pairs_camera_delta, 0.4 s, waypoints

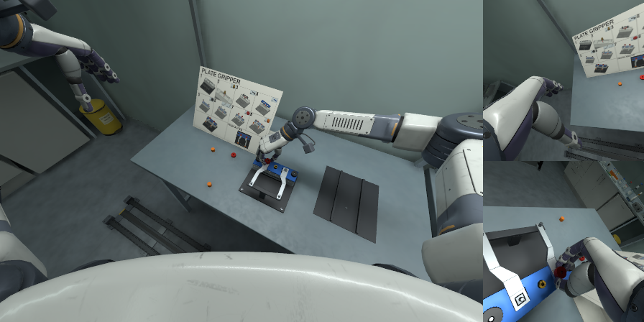R 105 -2 657, 0 58 82, -99 9 -6, 16, tips 13 28 124, 25 59 126, 6 60 125, -10 41 57, -22 41 51. L -331 -165 380, 0 58 82, -1 82 -58, 96, tips 15 12 123, 21 -106 124, 4 -106 125, -13 -107 122, -28 -104 102. Camera 628, 0 -58 -82

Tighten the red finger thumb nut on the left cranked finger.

R: position x=+0 y=+0 z=+0 rotation rx=+0.3 ry=+11.7 rz=+16.4 grip=-15 thumb thumb_x=+5 thumb_y=+18 thumb_z=-5 index index_x=-2 index_y=-8 index_z=-3 middle middle_x=+0 middle_y=-6 middle_z=-3 ring ring_x=+0 ring_y=+1 ring_z=-1 little little_x=+0 little_y=+0 little_z=+0 | L: position x=+0 y=+0 z=+0
